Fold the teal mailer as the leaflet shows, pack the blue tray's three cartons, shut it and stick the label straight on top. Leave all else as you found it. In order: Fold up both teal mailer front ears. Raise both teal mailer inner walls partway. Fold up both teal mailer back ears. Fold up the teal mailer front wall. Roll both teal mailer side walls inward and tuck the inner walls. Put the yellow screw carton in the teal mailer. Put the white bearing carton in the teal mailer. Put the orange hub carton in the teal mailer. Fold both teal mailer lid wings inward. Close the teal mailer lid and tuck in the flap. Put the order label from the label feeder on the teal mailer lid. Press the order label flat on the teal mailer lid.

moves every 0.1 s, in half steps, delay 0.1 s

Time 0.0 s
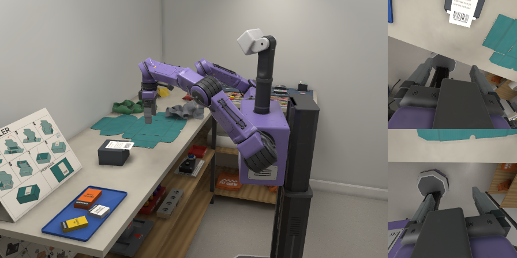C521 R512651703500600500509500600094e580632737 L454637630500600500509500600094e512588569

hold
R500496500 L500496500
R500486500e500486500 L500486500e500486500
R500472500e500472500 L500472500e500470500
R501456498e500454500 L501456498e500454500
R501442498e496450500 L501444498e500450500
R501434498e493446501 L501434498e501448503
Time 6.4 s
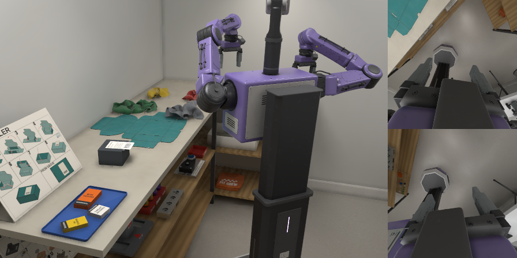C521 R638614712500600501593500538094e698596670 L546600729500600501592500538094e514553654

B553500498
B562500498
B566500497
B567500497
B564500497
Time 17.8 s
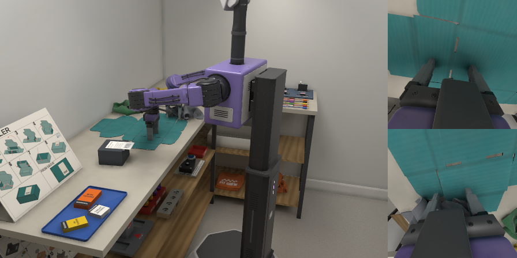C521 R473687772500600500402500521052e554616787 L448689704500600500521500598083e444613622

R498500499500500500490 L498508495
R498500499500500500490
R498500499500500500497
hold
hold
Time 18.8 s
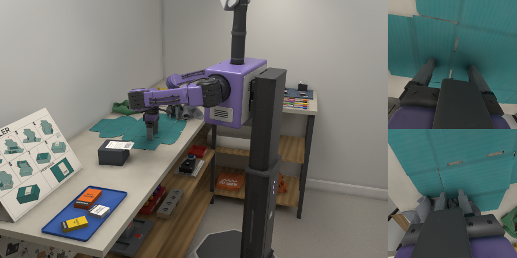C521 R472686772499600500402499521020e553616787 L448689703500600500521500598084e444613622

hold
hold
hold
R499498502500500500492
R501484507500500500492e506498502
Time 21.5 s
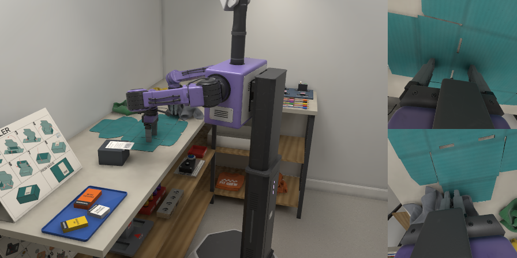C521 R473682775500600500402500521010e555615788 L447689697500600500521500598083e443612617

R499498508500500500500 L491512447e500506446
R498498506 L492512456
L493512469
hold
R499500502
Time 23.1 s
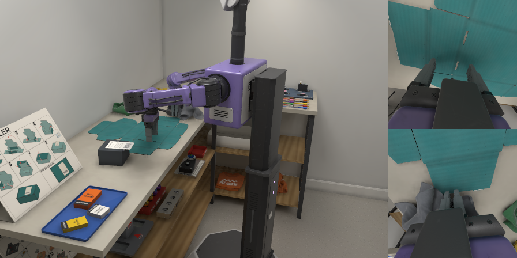C521 R474686780500600500402500521010e555615788 L451682683500600502522498597078e443608600

R485470425500512500500 L536490471
R494480431500526500505 L531494478503502499500
R506490442497550501500 L527498481
R517494449496570500505 L527498483503502499496e505504478
R527494450496592500500 L524498484e505508483
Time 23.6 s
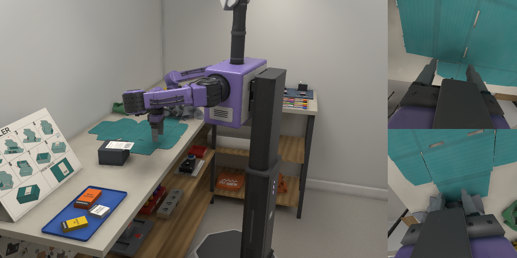C521 R472681766500600500406500534042e552614787 L458680678501600505523495597074e444607595

R533496451494606498506e517488507 L524498484
R537494452494616498500e525490508 L521500485
R540498456493620497504e523490507 L519500486503502499496
R539498462493616497500e523486507 L518500488
R535498467493608495507e521488506 L517500490
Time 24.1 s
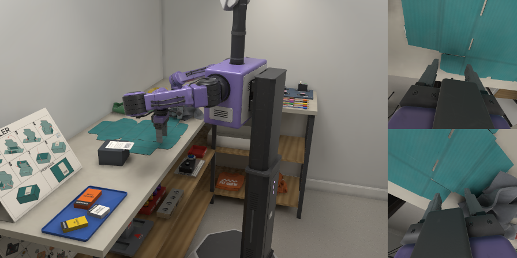C521 R480680755499600496467503594057e557611789 L463680674502600506524493597066e445608590

R529498471495590496500e517490505 L515500491
R523498475495570496500e512494503 L509500493
R514500486497542497500e508498501
R507500494e502498501 L503500499500500500497
Re502502501
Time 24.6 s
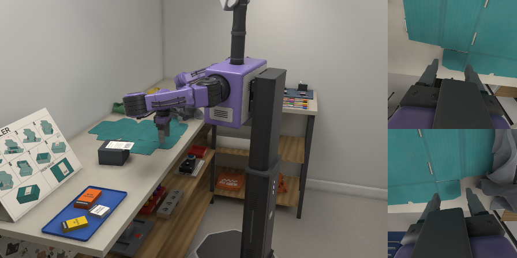C521 R485680750498600494524507597064e560609790 L466680673502600507525493597066e446608589

R500500500500500500500
hold
hold
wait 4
R502498501
hold
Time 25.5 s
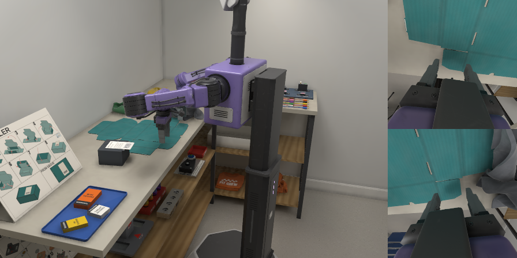C521 R485680750499600494524507597064e560610790 L466680673502600507525493597063e446608589

hold
hold
R501522498 L501522498
R502544494500502500500 L502542501
R503558493 L502556501
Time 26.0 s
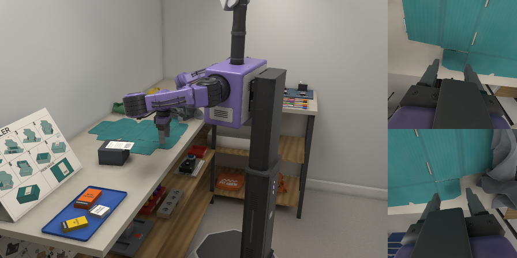C521 R486683749499600494525507597064e560611790 L466683673502600507525493597063e446609589

R501552492 L501552503
R497534490 L502534505
R497516486 L504516510
R498504484 L505504515
R495502485 L506502518
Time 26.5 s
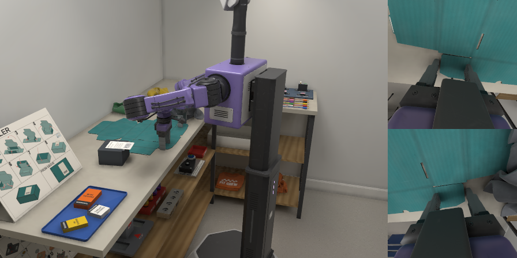C521 R486689747499600494525506597065e557613789 L466689674501600506525494597064e445612593

R496494490497500501500 L502494516
R497482492 L501482513e500500500
R497462486 L502462516
R496448477e497486501 L508448518
R494444467e490488498 L509444525
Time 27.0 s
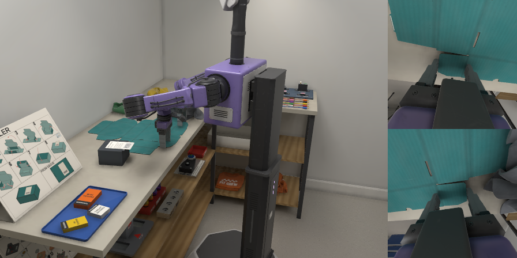C521 R485684746499600495526505597067e557611789 L467685676501600505525495597065e444610594

R494454467 L508452527505500498500
R499468493488500504500 L501466507512502496500
R506490522481500505500 L494488478519502495500
R510524539475500507500 L490522461524500495500e530526404
R510552534476500505500 L492552462524500495500e535538415
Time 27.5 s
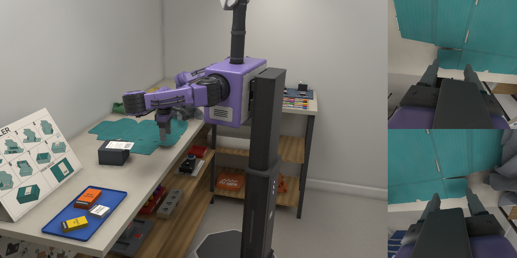C521 R485679747496599487525514596064e562609790 L466679675504599514525486596063e446608587

R506558518478500506500 L498558480520500493500e528538442
R499542502482500506500 L498542499518500494500
R495520487487500505500 L502518516512500496500
R495502481490500503500 L504504521510500497500
R497484481 L506484518507500499500
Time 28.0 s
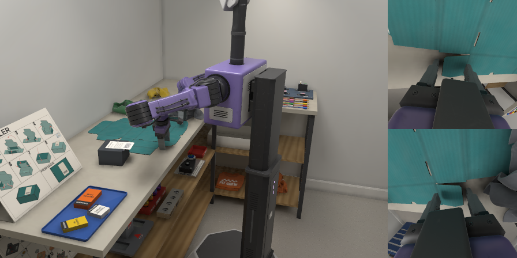C521 R486687748493596474524527593064e566614790 L466687674507596526525473593063e450614580

R495470485496500500500 L504468512
R495454485 L503454514504500500500
R496448479497500501493 L505448519502500501495
R494450472 L508450527e489488521
R491458464498500499489 L512456535500500500488
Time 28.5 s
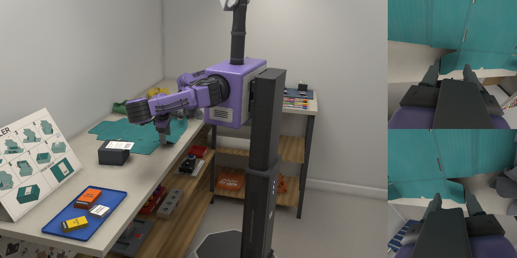C521 R485678743492596472524529593058e565610790 L467678678507596528525471592058e449610581

R487472453e471498497 L513472548
R483488441500500500487e464508494 L515490558501500498487
R482510432497500501500 L518510568503500499500
R481526430495500502500 L519526570504500500500
R483540435493500501500 L517540563507500499500
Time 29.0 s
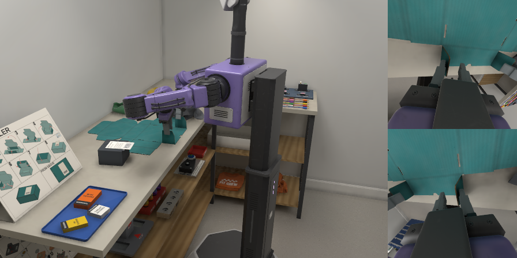C521 R481676731492595471524530592034e557612789 L471676691508595529524470592034e444611595

R487546447492500503500 L513546553510500497500
R491548464493500501500 L509546536e503536525
R494540478 L506542522e505534515
R498526488 L503526510
hold
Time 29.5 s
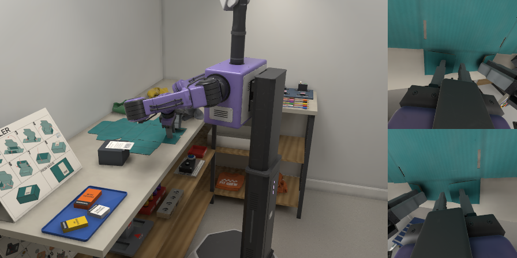C521 R479685723492594467524534591034e552616787 L473685699509594533524466591034e444617601

L500502500
hold
R500502500
R502498501503500499500 L500498500497500501500
R503482510517500496500e484486498 L497482492482500506500
R505464519535500493500e467468495 L495462481466500510500
R506456533548502500500e469460496 L489456468459498522500
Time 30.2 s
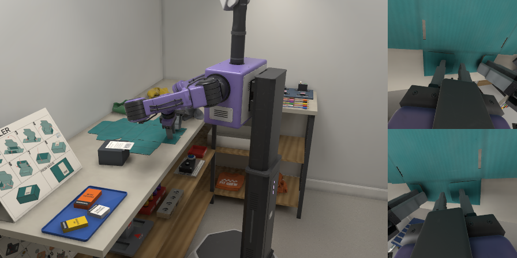C521 R479684723493596472524529593034e549614786 L473684698507596528524471593034e443614606

R511464541550502510500e487462501 L490464457461498532500
R514476551548502524500e512472507 L488476450468498545500
R515482554545502533495e533484514 L488482445476500553496
R513486547538500535500 L489486452484500550500
R510490534529500529494 L491488464490500541490
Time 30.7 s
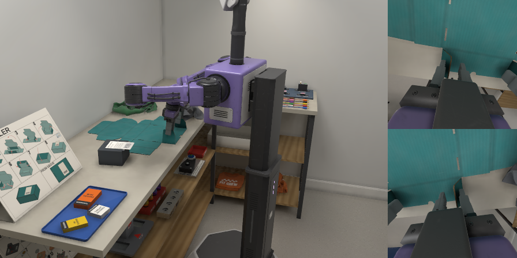C521 R481678732482598505525499597030e550609787 L470678689483598505526500596034e442604615

R503494519517500518500 L493492480495500524500
L495498491497500512500
hold
R500500500500500500476 L498500499500500500476
L500500500500500500500
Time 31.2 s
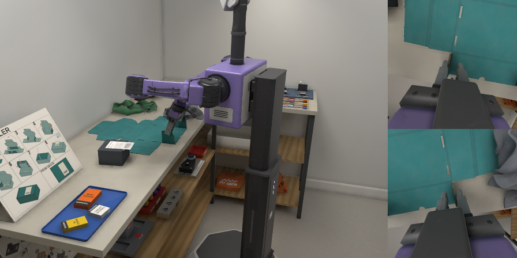C521 R482677737469594518526490596010e554608788 L469677685465594500525509596010e443598619

hold
hold
hold
hold
R499496491495500485500 L499496491495500485500
R499494482491500468500 L499494482491500468500
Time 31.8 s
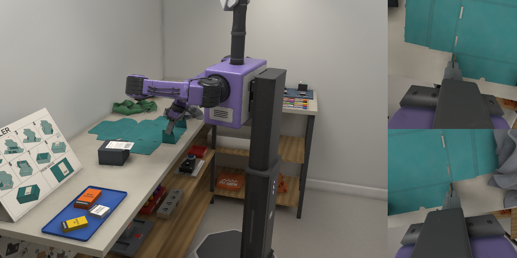C521 R483677737469594518526490596002e554608788 L469677685465594500525509596002e443598619

R505490476487500452500e438480481 L506490474487500452500e493514439
R513492473486500440500e431484474 L514492471486500440500e496520442
R520494473482500432500e429484469 L520494472483500430500e498528452
R519498475481500425500e417486460 L520498473479500424500e501532461
R502504473480500423500e404492444 L505502472479500420500e502534475
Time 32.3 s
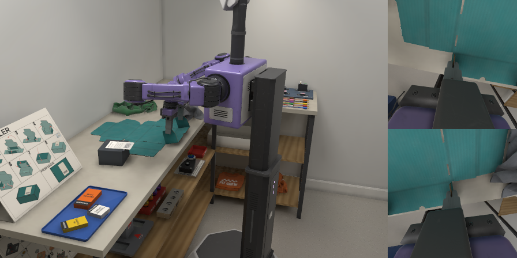C521 R485675732509599507522491597002e539604783 L471674680503600491529508595002e442602607

R485508468479500420500e389504422 L485508468477500419500e502538479
R467516465479500420500e380516401 L468514463477500419500e503540497
R461518464481502430500e392526393 L461518464480502427500e503540514
R475514472489502468500 L476514473488502465500
R498506484501502509524 L501506483500504506524
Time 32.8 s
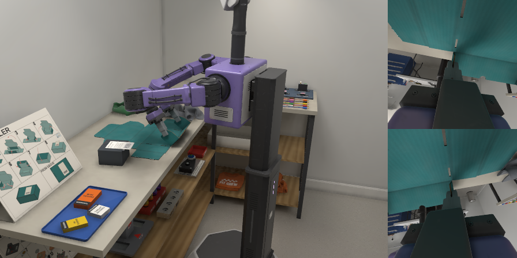C521 R480675725564577494516494598002e515606763 L466675673559578478532503595002e443610606

R516500492507502542500 L520500489506504539500
R524494495508502549514 L526494494510502545517
R517486496507502542500 L518486499509500541500
R506478496507502531504e538486535 L506480500509500530504e501478481
R493458497505500519500e520476519 L492458503507500520500e500474489
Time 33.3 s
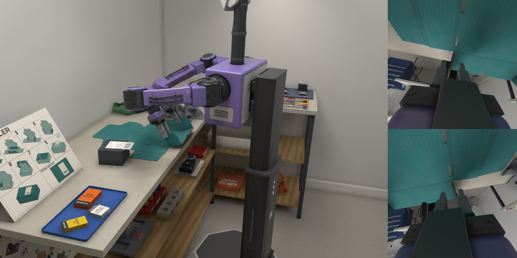C521 R483675723543590498519493598034e525602773 L470674671538590481532507595034e443604600

R482438501502500516500e513468510 L483438504505500515500e499470487
R484448524497504518500e534480527 L475448488511496515500
R493478553490508524500 L469478459519492516500
R504506586486510529500 L459506425527490520500
R504520606486510533514 L452520405528490520514
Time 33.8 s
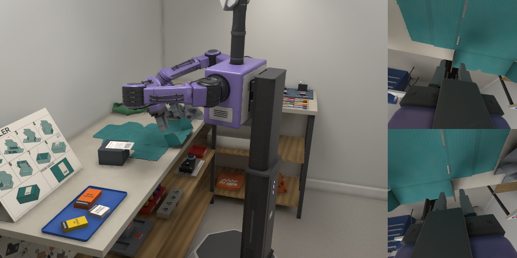C521 R480666729528596495522498597034e535600781 L465666668526596491528501596034e446601587

R497542618493508534500e611540552 L440542398522494524500e548508394
R488564618500504532517e594548534 L432564403515496528516e573528385
R481582611506502528500 L427582414509498530500
R477584599507500525500 L433584425507498525500
R483560562507500516500 L455558451504500517500
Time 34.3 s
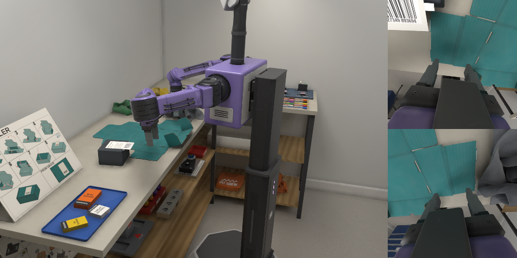C521 R479678753503600491526508596064e555609788 L451678647507600506525492597064e461606561

R492530529 L479528476
L495506496
hold
hold
R498500499
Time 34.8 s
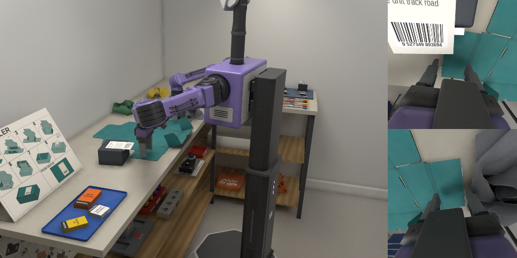C521 R477683759498600493525507597064e556611789 L447684643502600507525492596064e463606560

hold
R497500501 L497498503
R495500502500502500500 L491498511
R492506503 L488506514
R495518502 L492518510
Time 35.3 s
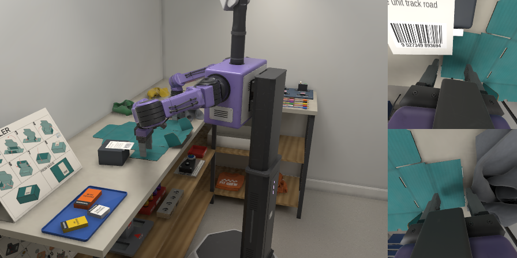C521 R477683759498600494526507596064e555611788 L446683644502600507525492596064e461606561

R497530501 L497530503
R500536500 L500534500500502500500
R502528496 L502528501
R499516493e499514497 L501516507
R496506488 L504506512
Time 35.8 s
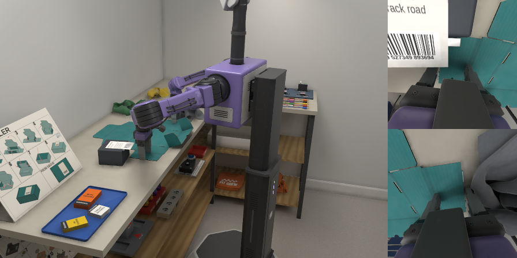C521 R476689759498600494526507596064e554613788 L445689645502600507526493596065e460608563

R495504485 L505504515500500500500
R495498487 L505498515
R496488490 L503488514
R495468485 L504468517
R495444476 L508444523
